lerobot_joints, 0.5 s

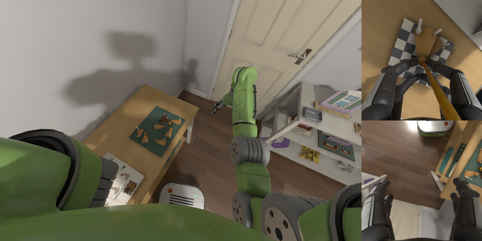R joints -2 6 75 29 125 142 37, 568 -178 277, 0 0 -100, 0 100 0, 126, tips 18 -74 147, 18 74 147, -18 74 147, -18 -74 147. L joints 91 32 10 43 137 118 65, 56 677 64, -5 -20 -98, -96 -27 11, 12, tips 18 15 146, 18 -13 145, -18 -7 146, -18 4 146. Torso joints 833. Base. Camera 100 14 866, 53 9 -85, 17 -99 0
{"right_j1.pos": -2.1, "right_j2.pos": 5.7, "right_j3.pos": 74.6, "right_j4.pos": 29.4, "right_j5.pos": 124.9, "right_j6.pos": 141.6, "right_j7.pos": 36.9, "right_grip.pos": 100, "right_thumb_x.pos": 18.4, "right_thumb_y.pos": -73.8, "right_thumb_z.pos": 146.7, "right_index_x.pos": 18.4, "right_index_y.pos": 73.6, "right_index_z.pos": 146.7, "right_middle_x.pos": -18.4, "right_middle_y.pos": 73.6, "right_middle_z.pos": 146.7, "right_ring_x.pos": -18.4, "right_ring_y.pos": -73.6, "right_ring_z.pos": 146.7, "left_j1.pos": 91.3, "left_j2.pos": 31.9, "left_j3.pos": 9.7, "left_j4.pos": 43.2, "left_j5.pos": 136.8, "left_j6.pos": 118.4, "left_j7.pos": 64.7, "left_grip.pos": 10, "left_thumb_x.pos": 18.3, "left_thumb_y.pos": 15.3, "left_thumb_z.pos": 145.7, "left_index_x.pos": 18.4, "left_index_y.pos": -13.1, "left_index_z.pos": 145.0, "left_middle_x.pos": -18.4, "left_middle_y.pos": -7.0, "left_middle_z.pos": 145.8, "left_ring_x.pos": -18.4, "left_ring_y.pos": 3.7, "left_ring_z.pos": 145.7, "t1.pos": 833.3, "forward.pos": 0.0, "left.pos": 0.0, "turn_left.pos": 0.0}

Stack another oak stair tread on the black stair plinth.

{"right_j1.pos": -2.1, "right_j2.pos": 5.6, "right_j3.pos": 74.7, "right_j4.pos": 29.4, "right_j5.pos": 124.8, "right_j6.pos": 141.7, "right_j7.pos": 36.9, "right_grip.pos": 100, "right_thumb_x.pos": 18.4, "right_thumb_y.pos": -73.8, "right_thumb_z.pos": 146.7, "right_index_x.pos": 18.4, "right_index_y.pos": 73.6, "right_index_z.pos": 146.7, "right_middle_x.pos": -18.4, "right_middle_y.pos": 73.6, "right_middle_z.pos": 146.7, "right_ring_x.pos": -18.4, "right_ring_y.pos": -73.6, "right_ring_z.pos": 146.7, "left_j1.pos": 91.3, "left_j2.pos": 31.7, "left_j3.pos": 9.6, "left_j4.pos": 43.2, "left_j5.pos": 137.0, "left_j6.pos": 118.2, "left_j7.pos": 64.9, "left_grip.pos": 19, "left_thumb_x.pos": 18.3, "left_thumb_y.pos": 22.5, "left_thumb_z.pos": 146.1, "left_index_x.pos": 18.4, "left_index_y.pos": -20.5, "left_index_z.pos": 146.2, "left_middle_x.pos": -18.4, "left_middle_y.pos": -16.0, "left_middle_z.pos": 146.2, "left_ring_x.pos": -18.4, "left_ring_y.pos": 12.7, "left_ring_z.pos": 146.2, "t1.pos": 833.2, "forward.pos": -0.2, "left.pos": 0.1, "turn_left.pos": 0.0}
